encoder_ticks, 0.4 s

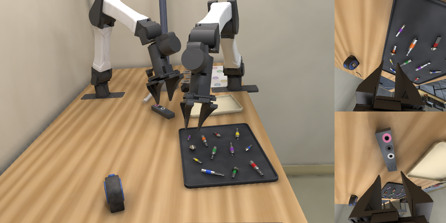R joints 54 18 97 44 98 13, 304 13 64, 32 21 -92, -62 78 -4, 52. L joints 17 41 61 51 89 29, 548 121 76, 42 -15 -90, -14 96 -23, 34. Camera 1298 145 466, -91 -11 -41, -8 99 -9
2662,2252,3152,2547,3162,2200,52,2247,2512,2746,2633,3061,2373,34

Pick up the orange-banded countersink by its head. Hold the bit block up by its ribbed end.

2667,2269,3140,2546,3162,2201,52,2252,2539,2712,2644,3065,2350,34
